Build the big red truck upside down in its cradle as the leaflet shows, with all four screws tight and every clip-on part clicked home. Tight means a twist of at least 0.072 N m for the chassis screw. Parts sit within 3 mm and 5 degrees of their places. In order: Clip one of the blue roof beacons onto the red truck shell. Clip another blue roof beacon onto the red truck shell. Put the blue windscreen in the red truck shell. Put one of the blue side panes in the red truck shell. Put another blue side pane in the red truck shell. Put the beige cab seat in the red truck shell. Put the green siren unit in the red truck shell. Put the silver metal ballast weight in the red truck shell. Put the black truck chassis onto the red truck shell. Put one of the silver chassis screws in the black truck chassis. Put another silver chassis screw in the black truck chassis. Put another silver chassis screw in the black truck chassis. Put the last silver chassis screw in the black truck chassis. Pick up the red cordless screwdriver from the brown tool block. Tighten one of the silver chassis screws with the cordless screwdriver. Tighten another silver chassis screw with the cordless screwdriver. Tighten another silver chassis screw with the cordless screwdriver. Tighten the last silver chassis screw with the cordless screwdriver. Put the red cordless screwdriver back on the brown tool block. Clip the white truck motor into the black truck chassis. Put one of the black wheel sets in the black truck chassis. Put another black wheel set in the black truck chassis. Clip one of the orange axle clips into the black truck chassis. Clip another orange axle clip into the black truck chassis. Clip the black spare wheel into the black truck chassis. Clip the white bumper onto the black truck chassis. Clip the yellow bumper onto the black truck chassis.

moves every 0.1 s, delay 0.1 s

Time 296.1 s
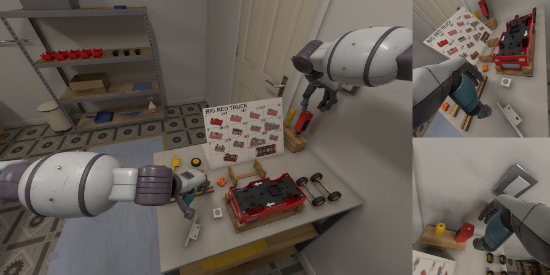C541 R620596412502600500599498515056t522520653i533596655m509596654e633518302 L494640326501600500458501409066t522491653i534403655m509405655e366575297

R494506450499466501500e554498441 L536509494502466500500t500488500i500503500e569546537
R493508450499465502500e550505439 L532512494502469501500t500499500i500502500e570544530
R493507451499465502500e546510437 L528511496502474501500t500497500i500504500m500503500e562537521
R493510449499465502500e541516436 L521513496501480501500i500501500m500501500e548530512
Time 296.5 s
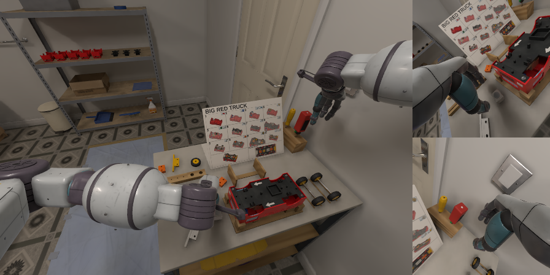C541 R618598391502600500580498561056t522520653i533596655m509596654e653519277 L506644324501600502501502400056t522483653i534407655m509406655e391592309

R493511449500465501500e537519435 L514511497501487501500t500495500i500499500m500499500
R494511450500466501500 L508509498501492501500t500497500i500499500m500500499
R493513450499466502500 L503508499t499497500i500499500m500499500
R493514450499465502500 L502507499500498501500
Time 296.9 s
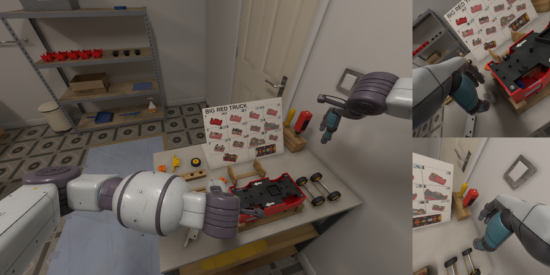C541 R615603370502600501541499591056t522520653i533596655m509596654e667528251 L510648323500600503514503401052t522479653i534407655m509407654e400599310

R494514450499465502500 L501505500
R495515450499465501500 L501503500t500499500
R495516451499465501500
R494518451499465502500
